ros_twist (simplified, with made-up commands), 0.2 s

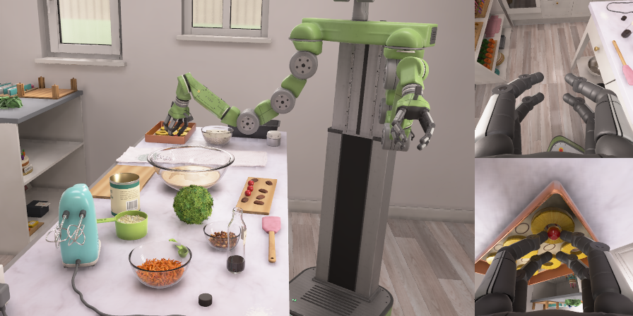R 293 -719 948, -5 -37 -93, 99 -14 0, 16, tips 18 -15 146, 18 17 147, -18 10 145, -18 -10 145. L 475 384 1156, 64 30 -71, 43 -90 0, 31, tips 18 24 147, 18 -23 147, -18 -24 147, -18 23 147. Base. Camera 1854 785 1519, -77 -56 -30, -60 80 3

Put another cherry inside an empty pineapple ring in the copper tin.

right_twist: {linear: {x: -0.001, y: 0.001, z: -0.004}, angular: {x: 0.00, y: 0.00, z: 0.00}}
right_gripper: {position: 0.001}
right_thumb: {thumb_x: 0.000, thumb_y: -0.006, thumb_z: 0.002}
right_index: {index_x: 0.000, index_y: 0.000, index_z: 0.000}
right_middle: {middle_x: 0.000, middle_y: 0.000, middle_z: 0.000}
right_ring: {ring_x: 0.000, ring_y: 0.000, ring_z: 0.000}
left_twist: {linear: {x: 0.000, y: 0.000, z: 0.000}, angular: {x: 0.00, y: 0.00, z: 0.00}}
left_gripper: {position: 0.031}
left_thumb: {thumb_x: 0.000, thumb_y: 0.000, thumb_z: 0.000}
left_index: {index_x: 0.000, index_y: 0.000, index_z: 0.000}
left_middle: {middle_x: 0.000, middle_y: 0.000, middle_z: 0.000}
left_ring: {ring_x: 0.000, ring_y: 0.000, ring_z: 0.000}
cmd_vel: {linear: {x: 0.000, y: 0.000}, angular: {z: 0.00}}
